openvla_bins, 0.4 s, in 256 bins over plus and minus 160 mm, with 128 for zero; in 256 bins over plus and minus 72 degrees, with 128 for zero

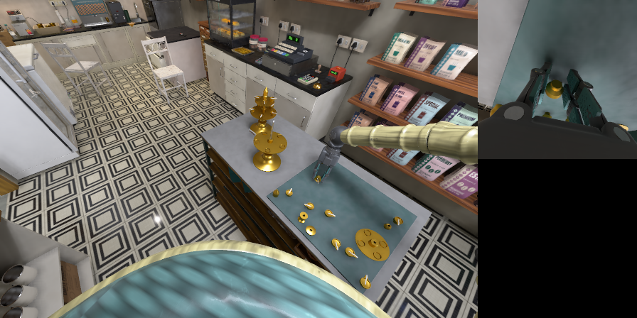R 414 86 924, -16 83 53, 85 40 -36, 31. Base. Camera 1642, 0 -67 -74

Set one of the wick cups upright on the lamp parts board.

132 124 133 137 132 124 63 128 128 128
